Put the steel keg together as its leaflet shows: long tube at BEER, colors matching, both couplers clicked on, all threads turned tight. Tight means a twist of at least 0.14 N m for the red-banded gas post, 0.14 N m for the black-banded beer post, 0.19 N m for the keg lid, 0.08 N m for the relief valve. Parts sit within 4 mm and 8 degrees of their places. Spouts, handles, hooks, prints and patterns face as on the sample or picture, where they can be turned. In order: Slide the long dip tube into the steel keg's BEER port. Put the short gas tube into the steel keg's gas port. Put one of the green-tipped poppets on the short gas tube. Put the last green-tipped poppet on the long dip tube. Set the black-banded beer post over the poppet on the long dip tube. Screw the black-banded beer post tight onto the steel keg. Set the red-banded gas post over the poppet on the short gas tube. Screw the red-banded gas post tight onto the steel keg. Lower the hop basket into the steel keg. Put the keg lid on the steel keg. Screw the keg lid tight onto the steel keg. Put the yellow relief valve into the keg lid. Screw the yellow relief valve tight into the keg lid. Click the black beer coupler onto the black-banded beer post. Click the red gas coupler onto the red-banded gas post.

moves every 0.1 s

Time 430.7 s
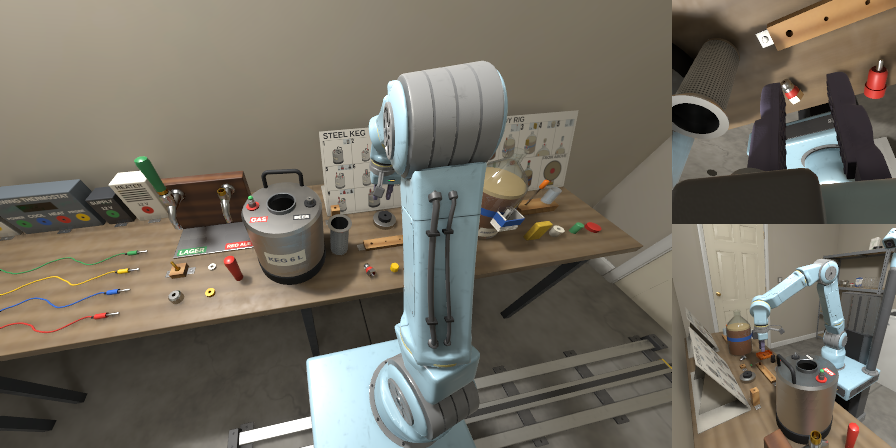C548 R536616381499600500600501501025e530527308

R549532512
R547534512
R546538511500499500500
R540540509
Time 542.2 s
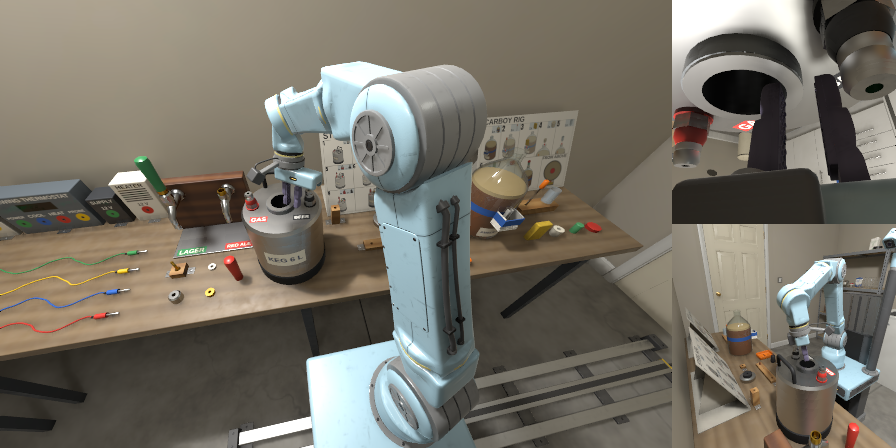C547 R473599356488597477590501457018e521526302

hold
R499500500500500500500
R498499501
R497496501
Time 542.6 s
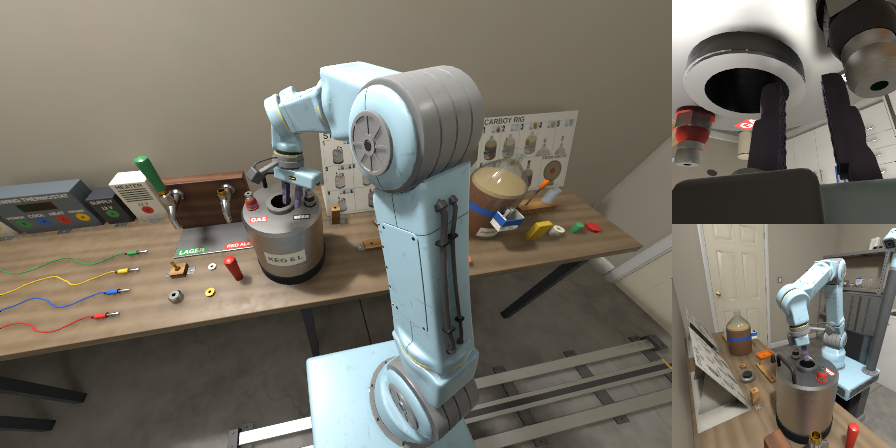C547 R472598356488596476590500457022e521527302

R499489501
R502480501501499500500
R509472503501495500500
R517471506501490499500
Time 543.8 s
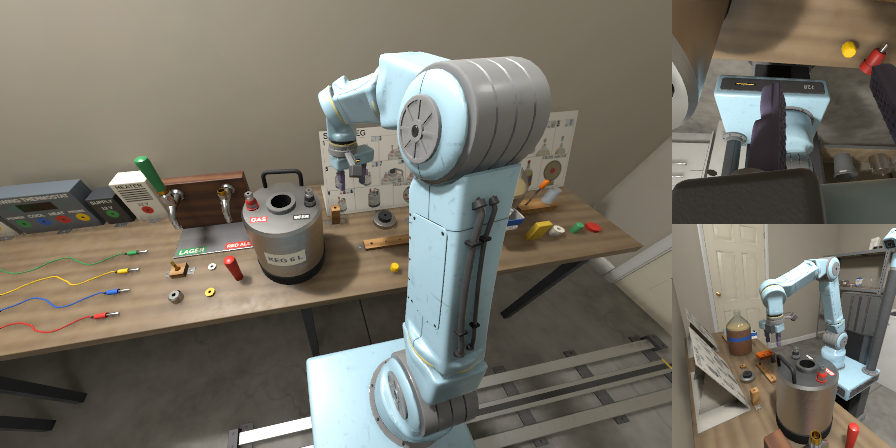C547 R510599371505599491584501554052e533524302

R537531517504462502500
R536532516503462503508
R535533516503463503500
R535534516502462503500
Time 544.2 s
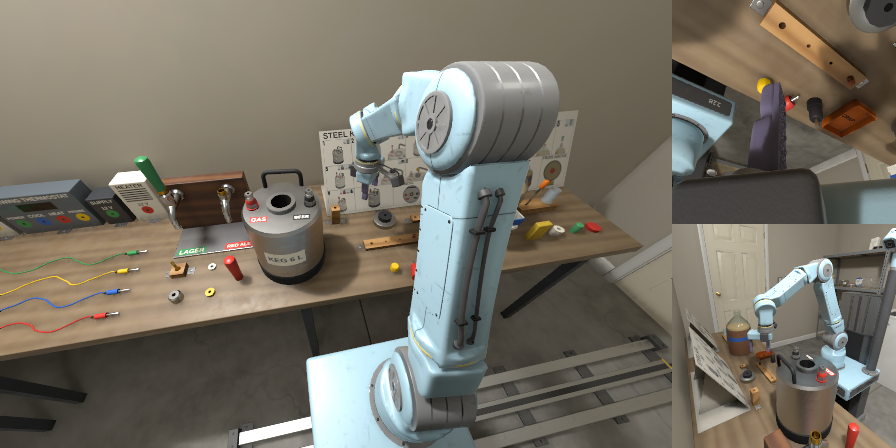C547 R526613378503600498541501591064e539526307

R533535516501462503500
R533536516501463502500
R533538516501464502500
R531539516500466502500
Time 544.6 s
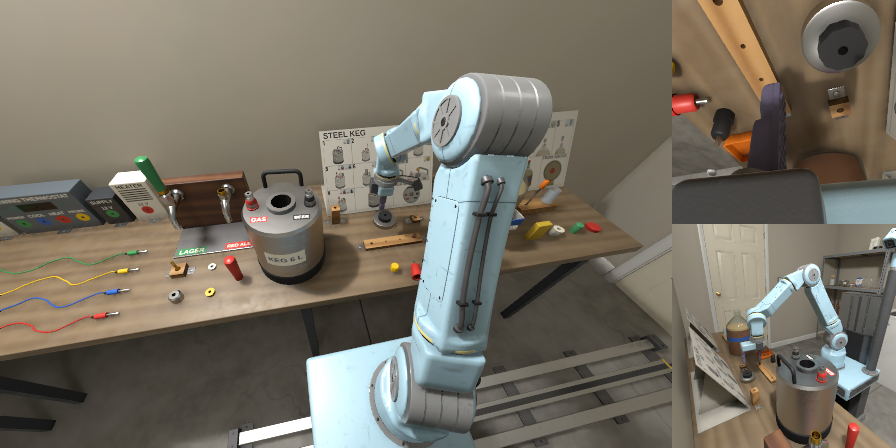C547 R540630385501600499487501599064e547531317

R529539515500474501500
R524537513501483500500
R517529509501491500500
R509520505500497500500
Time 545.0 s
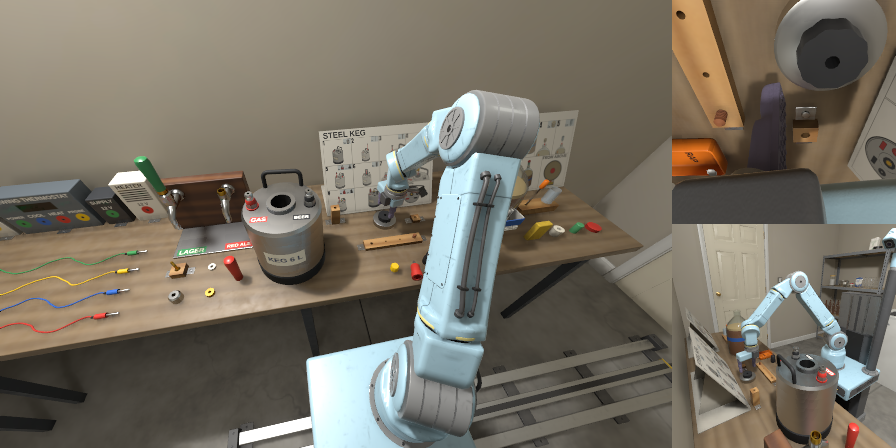C548 R549644390500600500465500594064e556539328

R503509502500499500500
hold
R500500500
hold
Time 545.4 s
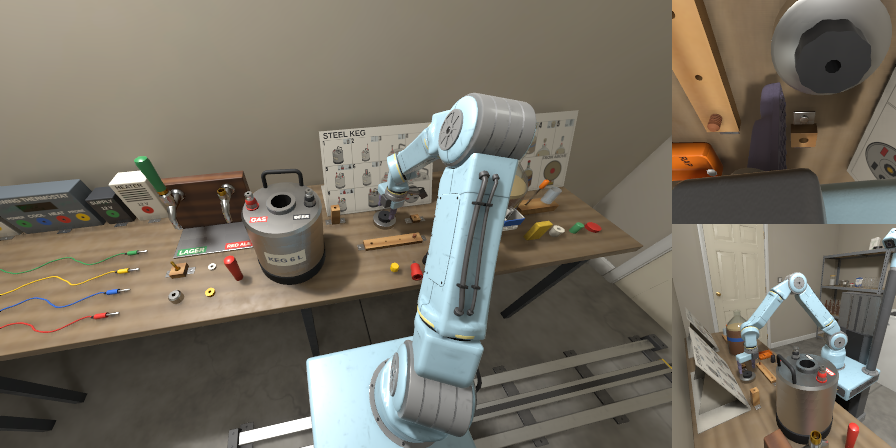C547 R549646391500600500464500593064e556541329

R500501500500500500493
R499505502
R499511505
R500515505
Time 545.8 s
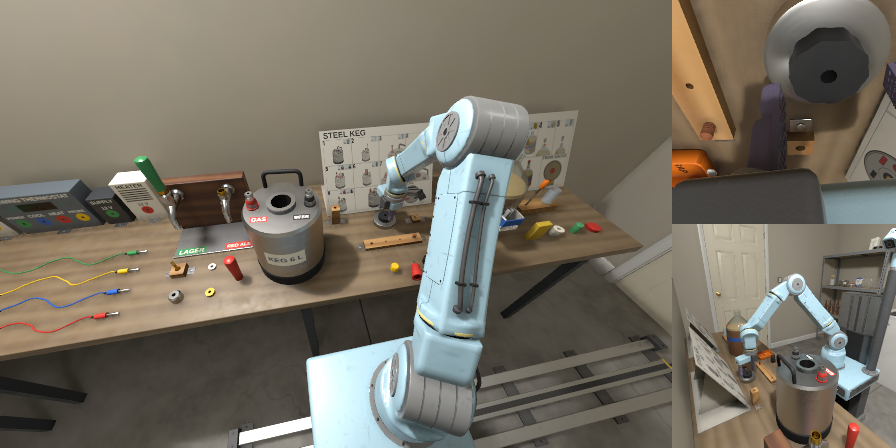C548 R549649392500600500464500593057e556542331

R500515502
R500512501
R500508500501501501460
R500504500501501501460
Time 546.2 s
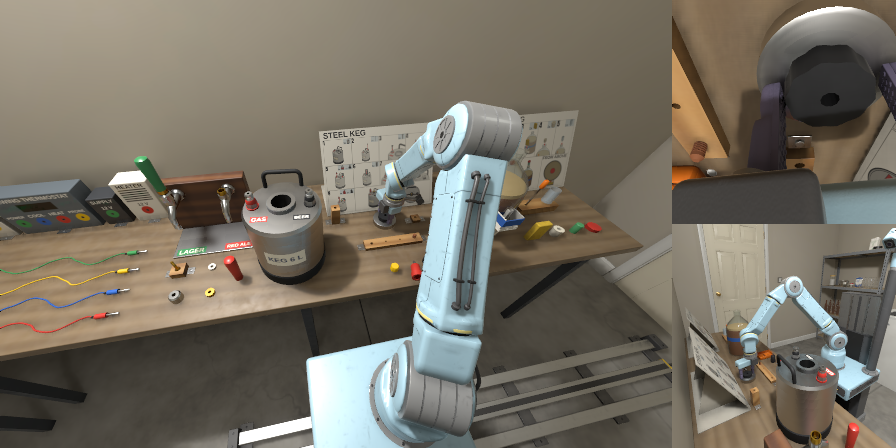C547 R549653392499600501465499594050e557545334

R500501501500500500460
R500500501500500500460
R500500500500500500490
R500500500500500500490
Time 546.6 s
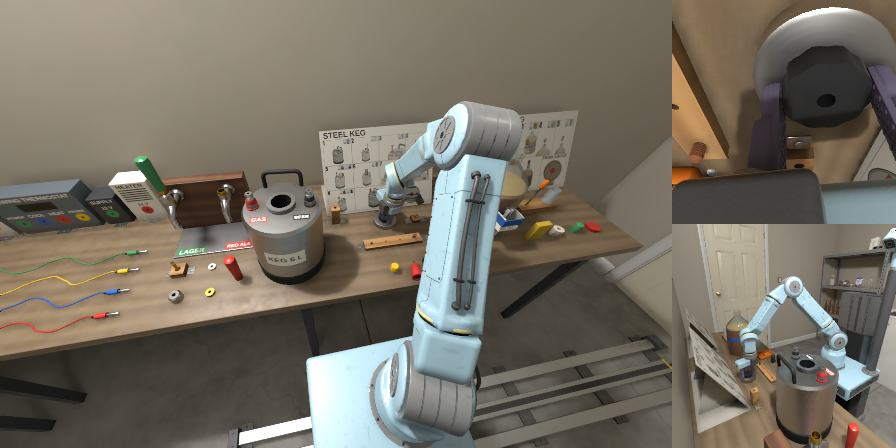C547 R549653392499600500465499594047e557545334

R500500500500500500490
hold
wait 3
R500492500
R498481499
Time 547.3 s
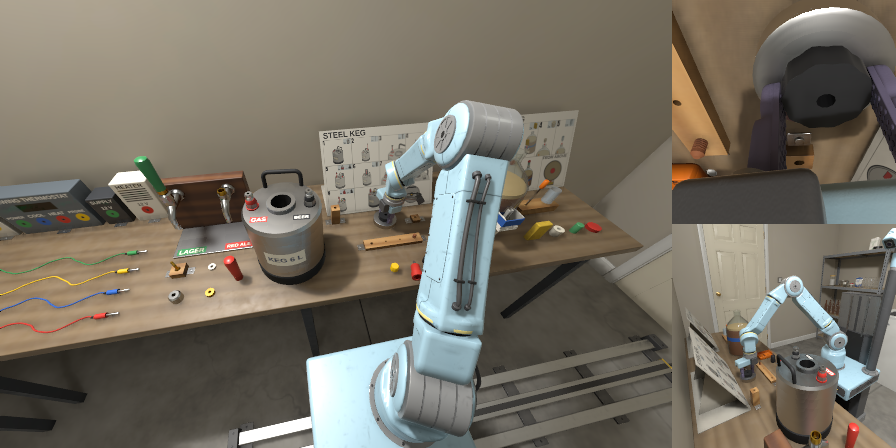C548 R549651392499600500465500594047e557545334

R493468497
R486459493
R479453489
R474451486
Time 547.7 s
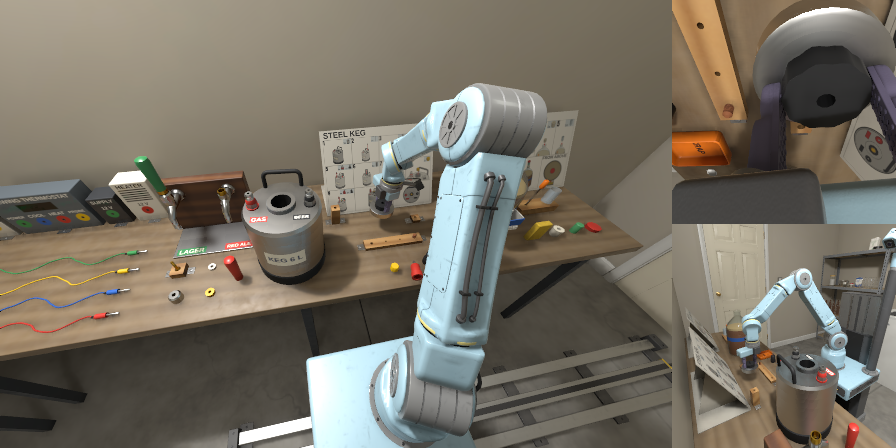C548 R542633389499600501465499594047e553536324

R469451484
R467453483
R466455483
R464454483
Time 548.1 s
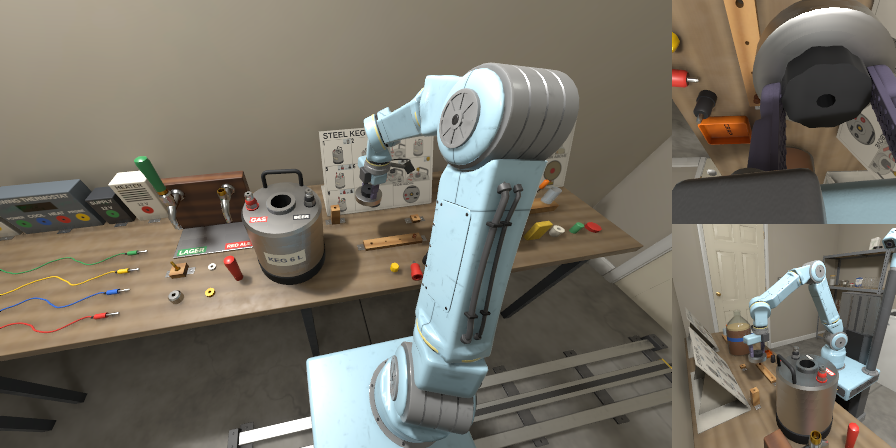C547 R528612381499600501465499594047e547528310

R464456483
R464457483500499500500
R462458484500494500500
R462460484499488500500
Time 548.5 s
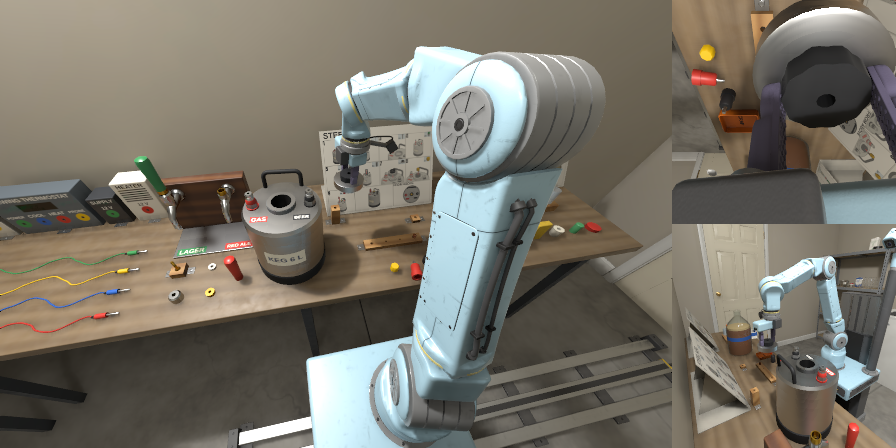C547 R511594374499600501459499591047e541523300

R462464484499477500500
R463466485500466500500
R463469486500462500500
R462472486500462500500
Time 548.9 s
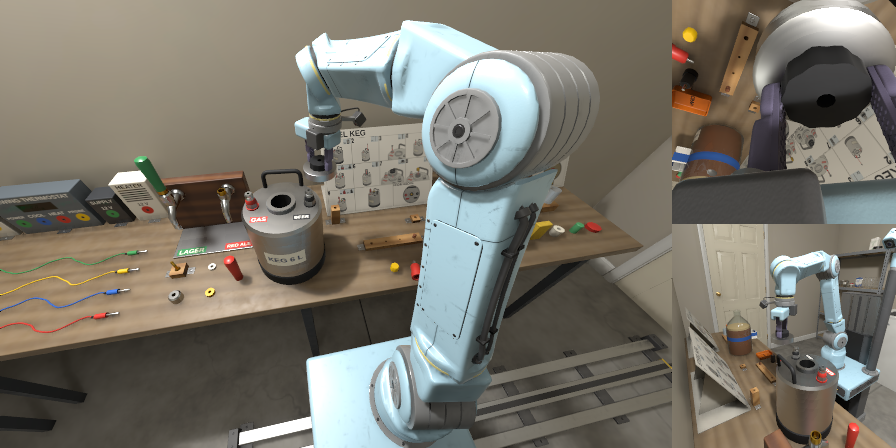C547 R495579367500600500420500560047e538522297

R460478486500463500500
R459485487500463500500
R463499489500466500500
R470513491500470500500
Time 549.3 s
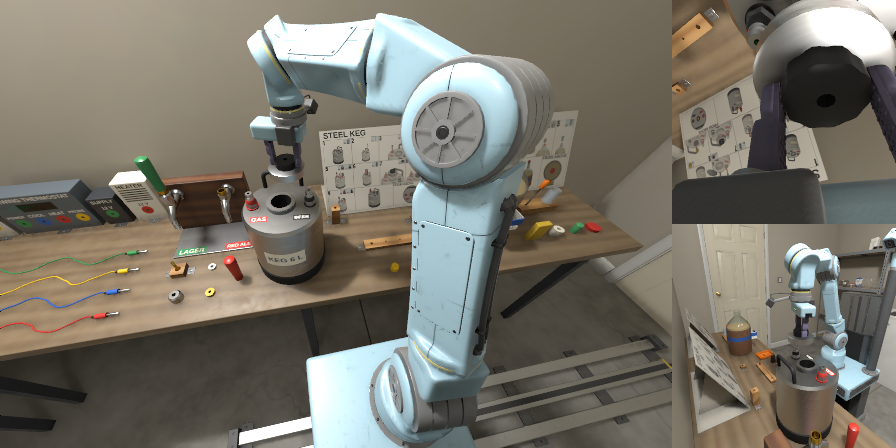C547 R478575361500600500401500510047e534524300

R478528494500473500500
R487536497500477500500
R494532499500485500500
R498521500500494500500
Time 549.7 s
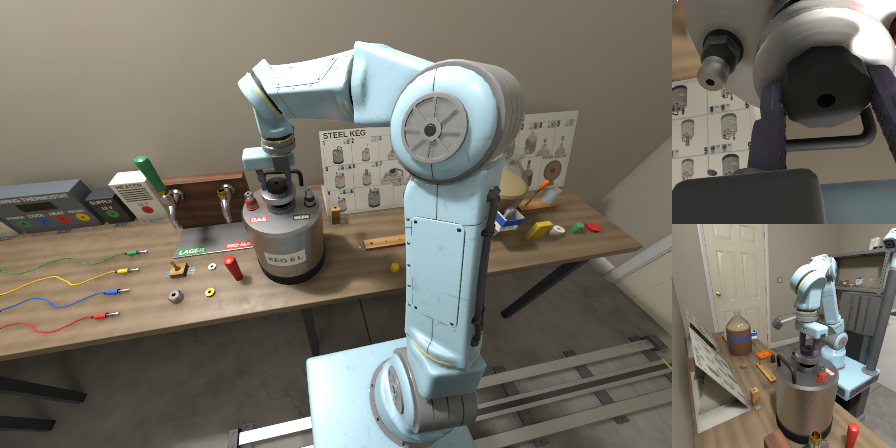C548 R473589360501600500402501482047e532525304

R500510500
hold
hold
hold
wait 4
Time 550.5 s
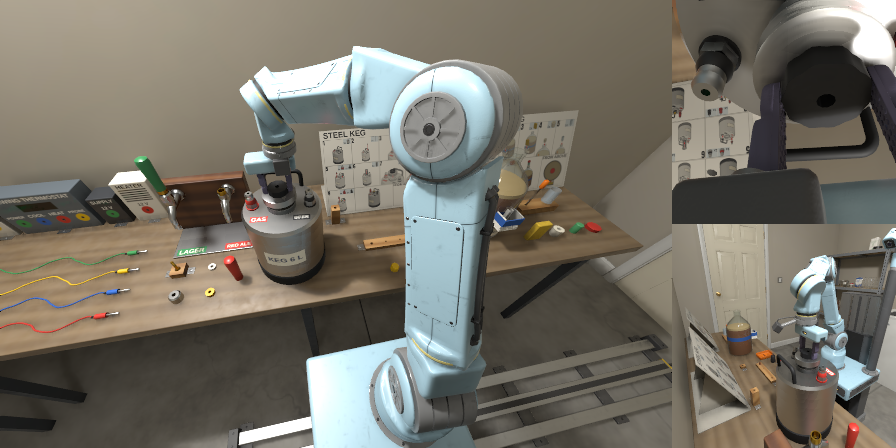C547 R473591360501600500402501482047e532526305

R500500500499500501500
R501502500
R501504500500500501500
R500504500
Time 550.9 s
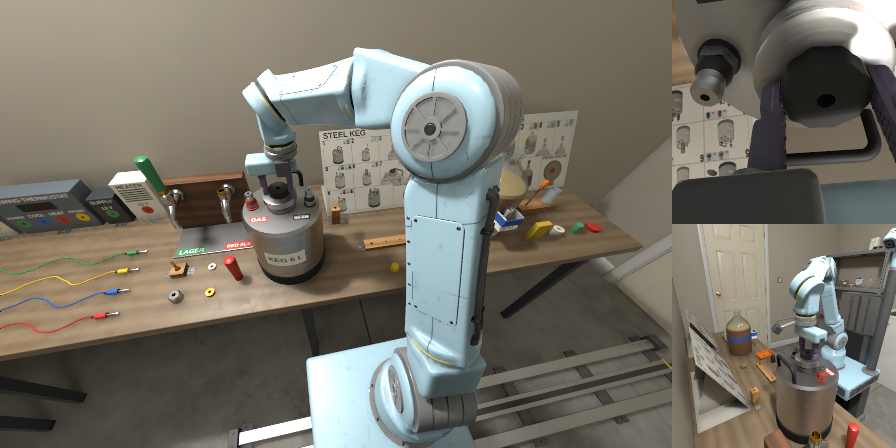C547 R473592360499600500402499482047e532526305

R500504500
R500505500
R500505500
R500504500
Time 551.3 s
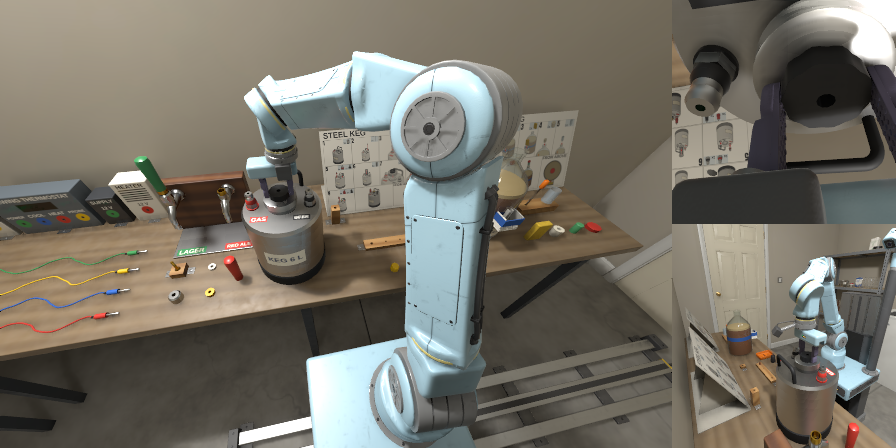C548 R473594360499600500402499482047e532526306

R500504500
R500504500
R500503500
R500499500
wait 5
